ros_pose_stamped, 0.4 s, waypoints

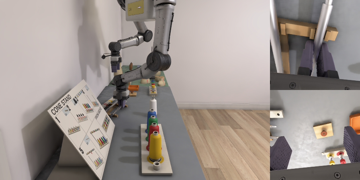R 110 -300 211, 0 0 -100, -57 -82 0, 94. L 187 -18 24, 0 0 -100, -71 70 0, 11. Base. Camera 659 1133 497, -43 -86 -29, -89 45 -1
right_pose: {position: {x: 0.1102, y: -0.2997, z: 0.2113}, orientation: {x: 0.955, y: -0.296, z: -0.001, w: 0.000}}
right_gripper: {position: 0.0940}
left_pose: {position: {x: 0.1870, y: -0.0183, z: 0.0240}, orientation: {x: 0.385, y: -0.923, z: 0.000, w: 0.000}}
left_gripper: {position: 0.0111}
base: {forward: 0.0000, left: 0.0000, turn_left: 0.000}

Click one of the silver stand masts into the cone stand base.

right_pose: {position: {x: 0.1103, y: -0.2998, z: 0.2113}, orientation: {x: 0.955, y: -0.295, z: -0.001, w: 0.001}}
left_pose: {position: {x: 0.1889, y: -0.0164, z: 0.0481}, orientation: {x: 0.393, y: -0.919, z: 0.004, w: 0.002}}
left_gripper: {position: 0.0002}
